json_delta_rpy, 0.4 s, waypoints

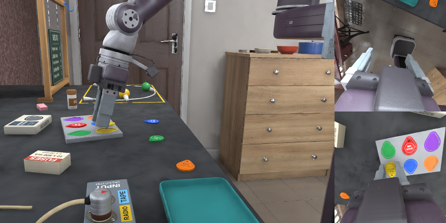R 661 -64 38, 25 3 -97, 12 -99 0, 31. L 361 289 203, 0 0 -100, 0 -100 0, 94. Camera 704 541 207, -30 -92 -24, -95 31 2

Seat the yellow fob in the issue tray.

{"right": {"position": {"x": 0.2, "y": 0.2, "z": -2.3}, "rotation": {"roll": 0.3, "pitch": -0.3, "yaw": -0.4}, "grip": 0.24}, "left": {"position": {"x": 0.0, "y": -0.3, "z": 0.0}}}
